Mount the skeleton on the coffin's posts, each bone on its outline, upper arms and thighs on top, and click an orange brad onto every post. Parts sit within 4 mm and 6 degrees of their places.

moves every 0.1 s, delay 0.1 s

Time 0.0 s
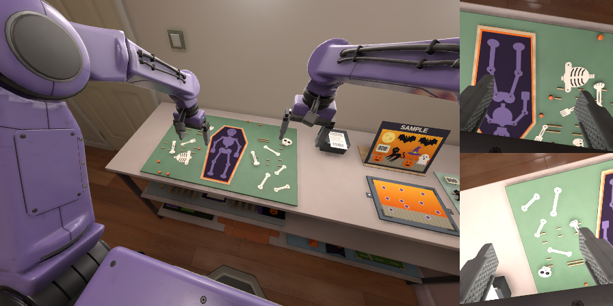C551 R552594340500600500404500528094e569517261 L466619364500600500404500528094e447518297 E516550

hold
B500500505
B500500518
L499500500 B500500536
L497500500 B500500551
R496499501 B500500562
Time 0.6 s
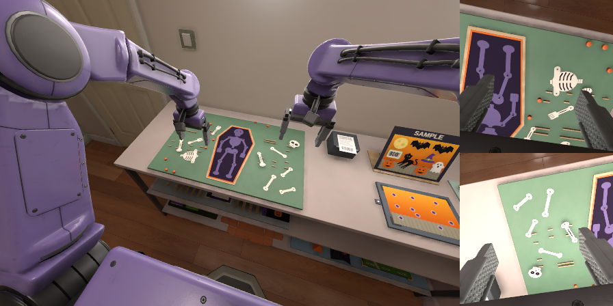C551 R552594340500600500404500528094e569517259 L466619364500600500404500528094e447518298 E516550

B500500568
R498500500 L499500499 B500500568
B500500562
R501500499 B500500552
B500500538
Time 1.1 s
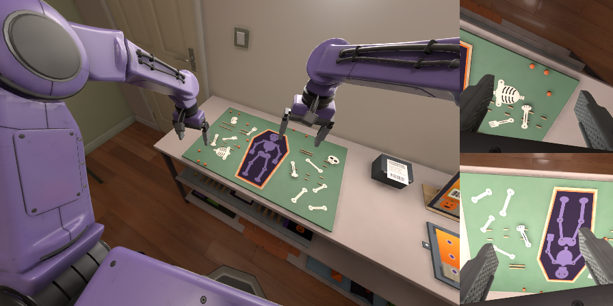C551 R552594340500600500404500528094e570517259 L466620364500600500404500528094e448518298 E516550

B500500521
R502500499 L502499500 B504500506
R503500499 L503499500 B514500499
B529500498
B543500499
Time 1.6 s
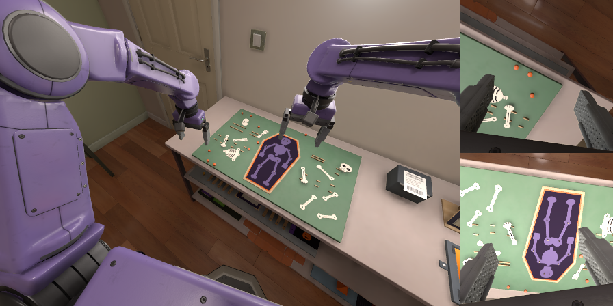C550 R552593340500600501404500528094e569517261 L467619365500600501404500528094e446518298 E516550

B553500499
R501503506 B558500500
B559500500
B554500500
B545500500
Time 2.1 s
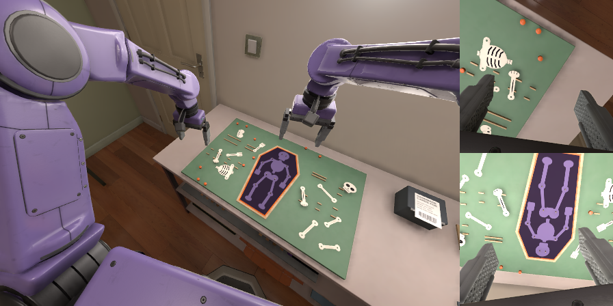C551 R552594339500600500404500528094e568517257 L466620364500600500404500528094e446518293 E516550

B532500500
B517500500
B504500495
L499497495 B499500484
B499500468
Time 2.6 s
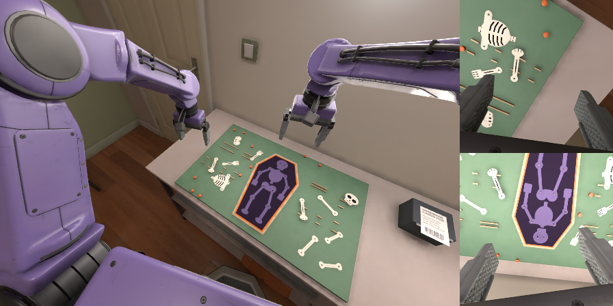C551 R552594339500600500404500528094e569517260 L466620364500600500404500528094e446518296 E516550

R503500499 L503500500 B500500453
B500500441
L504501503 B500500433
B500500429
R500498496 B500500429
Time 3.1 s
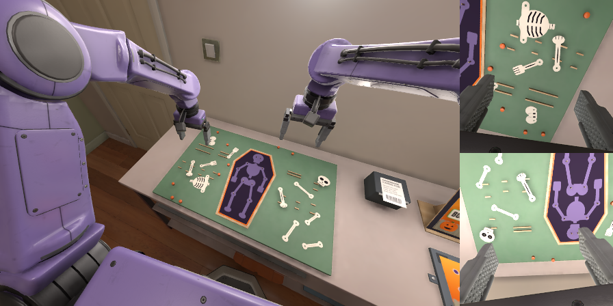C551 R552594339500600500404500528094e568517261 L467620364500600500404500528094e444518295 E516550

B500500432
B500500439
B500500450
R499500501 L499501500 B500500465
R498500500 L498500499 B500500480
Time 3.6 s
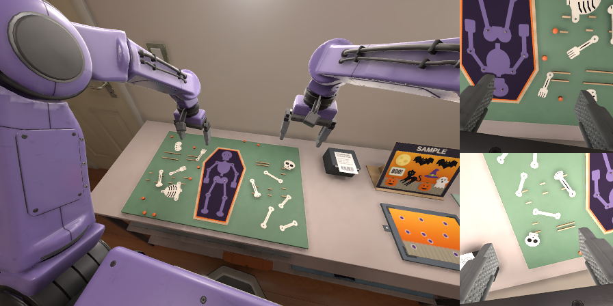C551 R552594339500600500404500528094e569517261 L467619364500600500404500528094e445518297 E516550

R497499500 L497500499
hold
R498500501 L498500500
hold
hold
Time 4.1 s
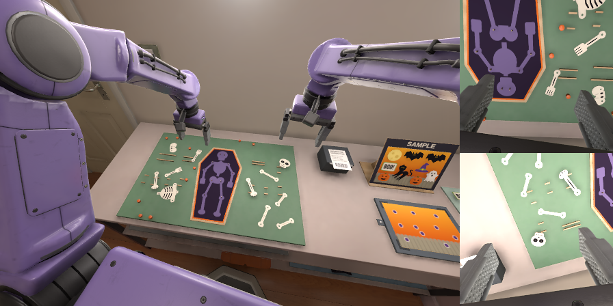C551 R552594340500600500404500528094e570517260 L467619364500600500404500528094e447518297 E516550

hold
hold
hold
hold
hold
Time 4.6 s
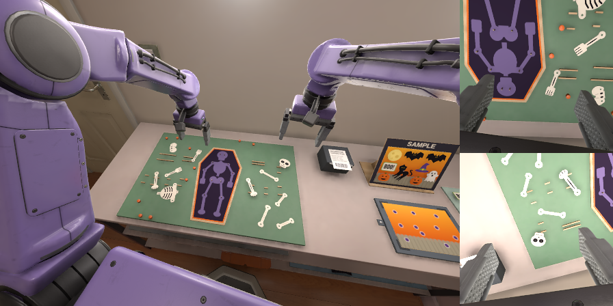C551 R552594340500600500404500528094e570517261 L467619364500600500404500528094e447518297 E516550

L500500500
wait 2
R500504500e500504500 L500504500e500504500
R500511500e500511500 L500511500e500511500
R500521500e500519500 L500520500e500520500
R500528500e500525501 L500528500e501525501
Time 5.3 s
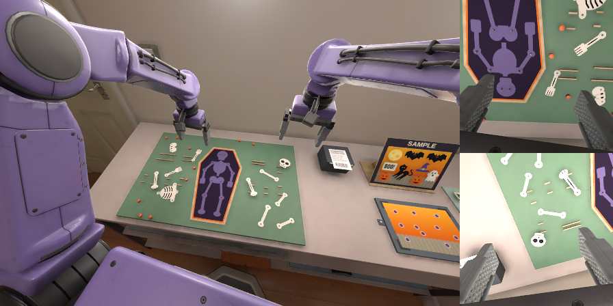C551 R552594340500600500404500528094e570517261 L467620364500600500404500528094e447518297 E516550

R500531500e500527501 L500531500e501528502
R500530500e500527501 L500530500e501527501
R500527500e500526500 L500527500e500526501
R500525500e500525500 L500525499e500525500
R500524500e500525500 L500524499e499525500
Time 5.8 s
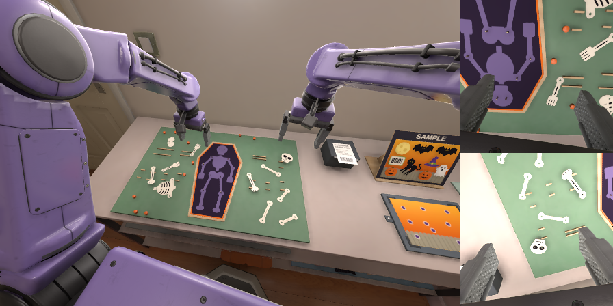C551 R552596340500600500404500528094e569517261 L466621364500600500404500528094e447518298 E516550

R500521500e500525499 L500521500e499524498
R500515500e500521498 L500515500e499520497
hold
hold
hold
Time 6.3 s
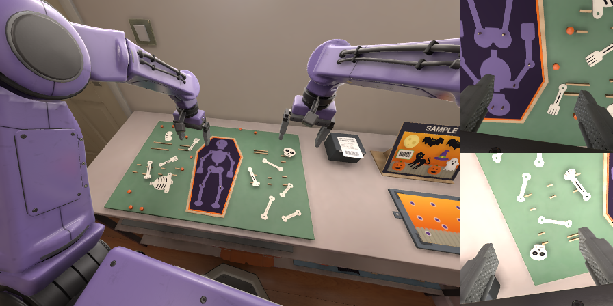C551 R552594340500600500404500528094e569517260 L466619364500600500404500528094e447518297 E516550

hold
hold
R510509489 L497510508500501500460
R521518478 L493520517500502500460
R535528464 L489532527500503500460
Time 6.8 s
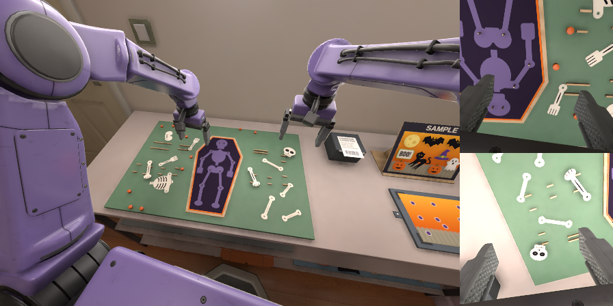C551 R553595339500600500404500528094e570517260 L466620365500600500404500529082e447518298 E516550

R543535456 L486539534500504500468
R549540451 L484544538500505500500
R550541449 L483545539500505500500
R550541448e532499473 L484540536501505500500
R549541448e531501475 L486532531501504500500
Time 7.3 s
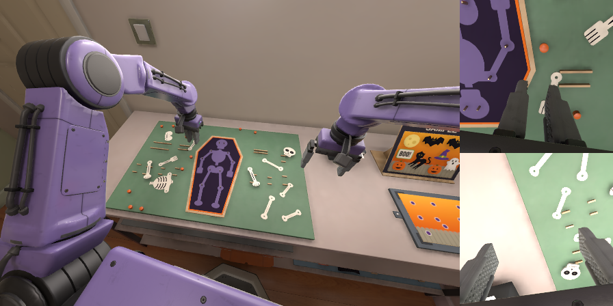C551 R571609321500600500404500528094e581513249 L460636379500600499406500534022e445533312 E516550

R549541448e530504477 L491519521
R548540449
R544536454 L499502503
R537530462
R523519476
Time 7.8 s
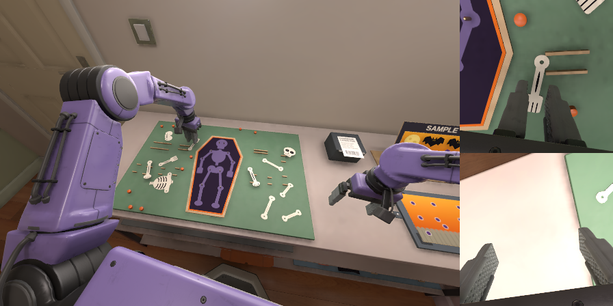C551 R592627299499600500404499528094e594514238 L457644387500600499407500538022e444543318 E516550

R511508489
R503502497
hold
hold
L500507500
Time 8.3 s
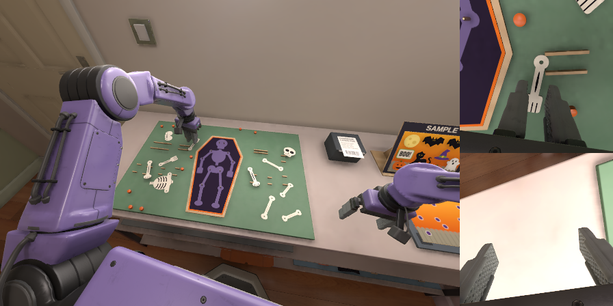C551 R598632293500600500404500528094e597515236 L457645387500600500407500538022e444543318 E516550

L500515500500501500500
L500519500
L500516501
L500509500
hold
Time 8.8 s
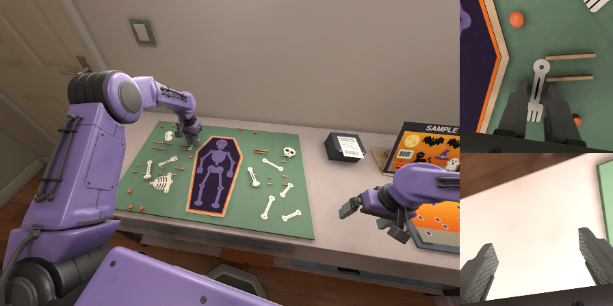C551 R598632293500600500404500528094e596515236 L457650387500600500408500538022e444547320 E516550

hold
L500501500
hold
L500501500500500500478
hold
hold
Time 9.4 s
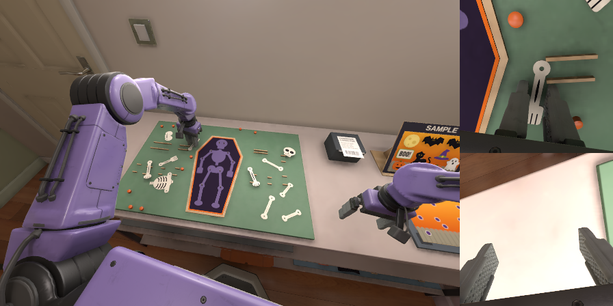C551 R598632293500600500404500528094e596515237 L457651387500600500408500538010e444547320 E516550

hold
L500499500
L500487500
L500475500500502500500
L501472497500512500500
L503479492500524500500
L505487487500538500500
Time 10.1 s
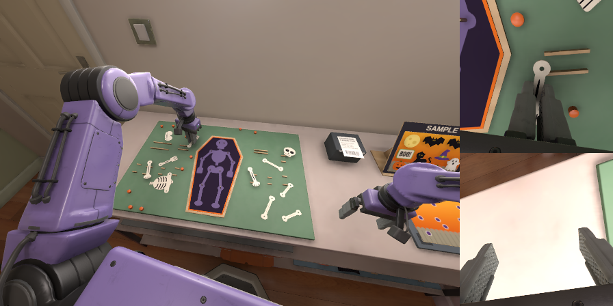C551 R598632293500600500404500528094e596515236 L457644387500600500409500542010e444543318 E516550

L507492483500548500500
L508495481500553500500
L509496479500555500500
L509498478500555500500
L510498478500555500500
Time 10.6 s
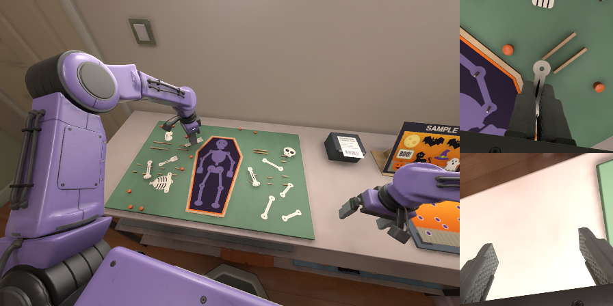C551 R598632293500600500404500528094e596515236 L460641380500600500456500590010e437537315 E516550

L509500478500555500500
L509500479500555500500
L509501478499555500500e477503497
L509501478499555500500
L509502478500555500500
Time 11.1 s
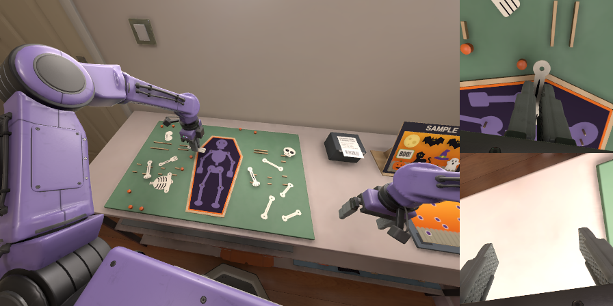C551 R598632293500600500404500528094e596515236 L464640371500600500537500593010e429536313 E516550

L509503479500555500500
L509505479500555500500
L509507480499553500500
L507508483500548499500
L506508486500541499500
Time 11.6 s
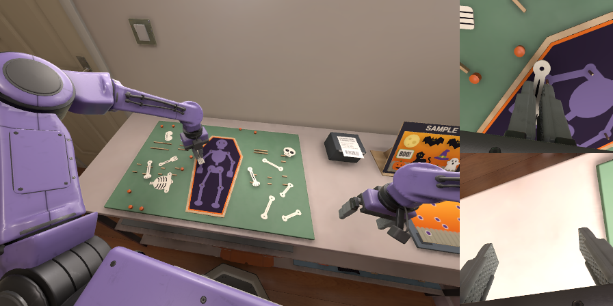C551 R598632293500600500404500528094e596515236 L468642361500600500593500536010e420538312 E516550

L504507490500530499500
L502505494500519500500
L502503497500510500500
L501501499
hold
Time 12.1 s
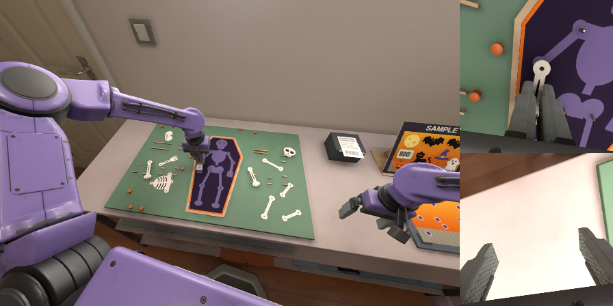C551 R598632293500600500404500528094e596515236 L469645357500600500600500493010e417542312 E516550

hold
L499502500
L499504499500499501500
L499506499
L500507499
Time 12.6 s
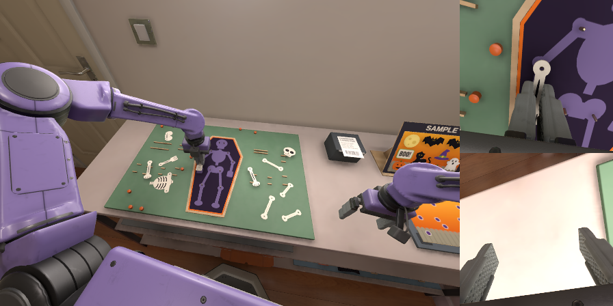C551 R598632293500600500404500528094e596515236 L469646357500600500600500492010e417542313 E516550

L500509500e500507504
L500511500
L500508500
hold
hold
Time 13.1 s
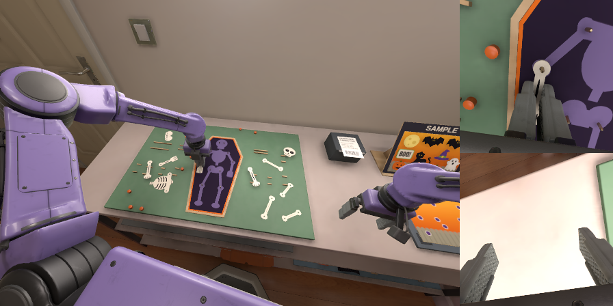C551 R598632293500600500404500528094e596515236 L469649357499600500600501492010e418544314 E516550

L500500500500500500512
hold
hold
hold
L500498500
L500489500
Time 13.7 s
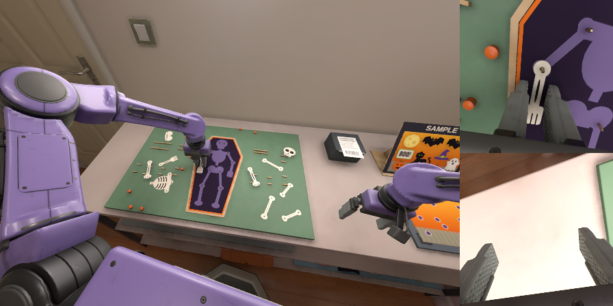C551 R598632293500600500404500528094e596515236 L469649357499600500600501492022e418544314 E516550

L503479499
L514475496500497500500
L530477493500495500500
L549485489500491500500
L563492486500489500500
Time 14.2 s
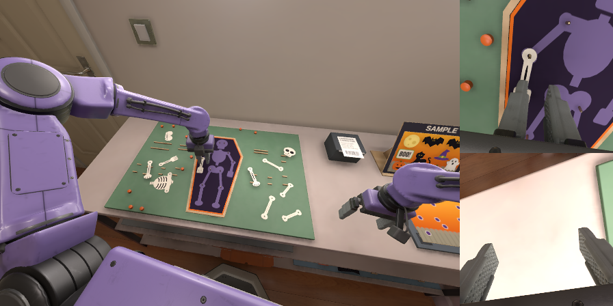C551 R598632293500600500404500528094e597515237 L476641356500600500600500496022e420540313 E516550

L571498483500488500500
L574500481500488500500
L575501481500488499500
L573503482500488499500e557507501
L564509484500489499500
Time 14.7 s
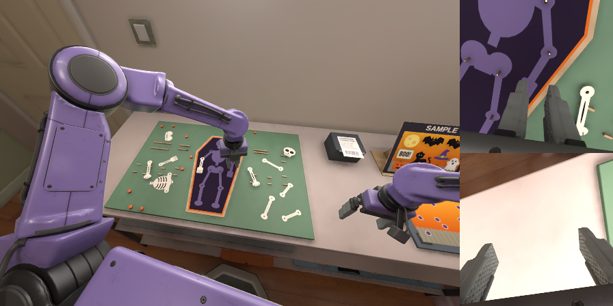C551 R598632293500600500404500528094e596515237 L506640348499600500599501514022e444537315 E516550

L551514487500491499500
L531512492500494499500
L514506497
L504501500
L500500500
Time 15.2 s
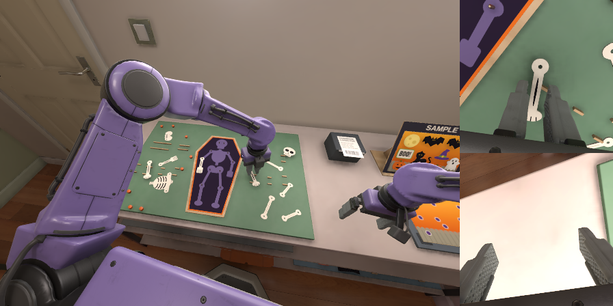C551 R598632293500600500404500528094e596515236 L523644344500600500597500524022e460541315 E516550

hold
L500501500
L500505500500499500500
L499509500500498500500
L499512500
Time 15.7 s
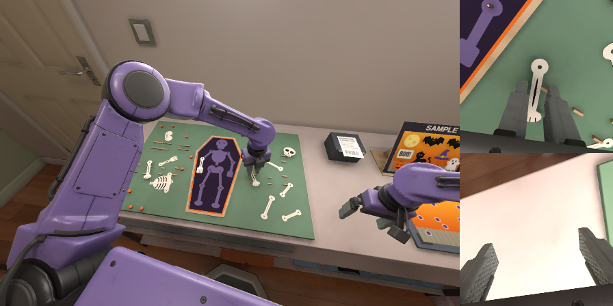C551 R598632293500600500404500528094e596515236 L523645344500600500597500525022e460542315 E516550

L500512501
hold
L500504500
hold
hold
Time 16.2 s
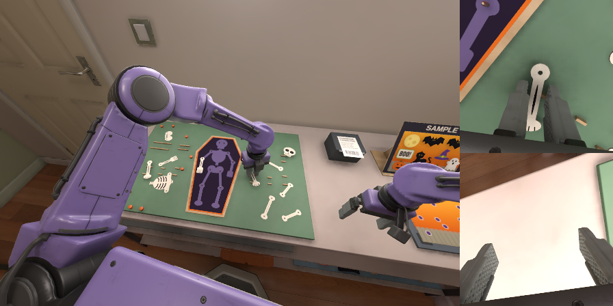C551 R598632293500600500404500528094e596515236 L523649344500600500597500526022e462544316 E516550

hold
L500500500501500500478
hold
hold
hold
L500498500
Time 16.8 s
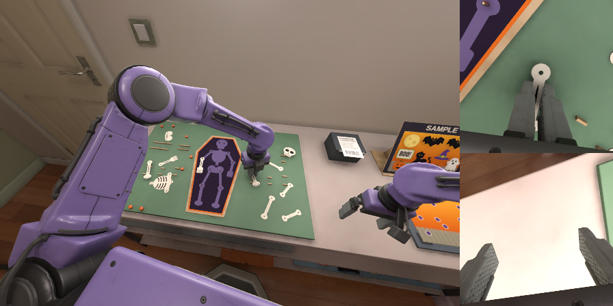C551 R598632293500600500404500528094e596515236 L523649344500600501597500526011e462543315 E516550

L500490500
L498481499
L489477493500505500500
L477479485499510500500
L462486476499516500500
